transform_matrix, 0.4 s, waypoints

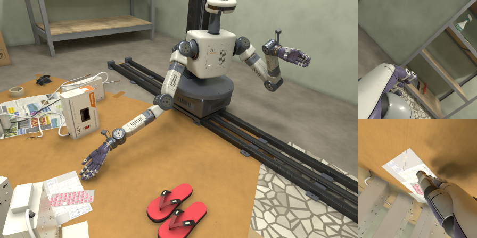R 389 -899 129, 35 -88 31, 14 -28 -95, 29, tips 56 104 74, 27 142 100, 5 153 102, -19 145 97, -40 123 85. L 539 197 589, 81 -58 -7, -58 -81 -4, 96, tips 15 12 123, 21 -106 124, 4 -106 125, -13 -107 122, -28 -104 102. Base. Camera 1344 -900 962, -74 40 -55, 44 90 7
right matrix: -0.926 0.142 0.350 0.389 -0.377 -0.281 -0.883 -0.899 -0.027 -0.949 0.313 0.129; gripper: 0.029; thumb: 0.056 0.104 0.074; index: 0.027 0.142 0.100; middle: 0.005 0.153 0.102; ring: -0.019 0.145 0.097; little: -0.040 0.123 0.085
left matrix: 0.032 -0.584 0.811 0.539 -0.073 -0.810 -0.581 0.197 0.997 -0.041 -0.068 0.589; gripper: 0.096; thumb: 0.015 0.012 0.123; index: 0.021 -0.106 0.124; middle: 0.004 -0.106 0.125; ring: -0.013 -0.107 0.122; little: -0.028 -0.104 0.102
base: 0.000 0.000 0.000

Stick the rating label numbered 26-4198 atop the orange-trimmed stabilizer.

right matrix: -0.964 0.227 0.139 0.386 -0.196 -0.252 -0.948 -0.907 -0.180 -0.941 0.287 0.131; index: 0.027 0.144 0.096; ring: -0.017 0.145 0.097
left matrix: 0.032 -0.585 0.811 0.539 -0.073 -0.810 -0.582 0.197 0.997 -0.040 -0.068 0.589
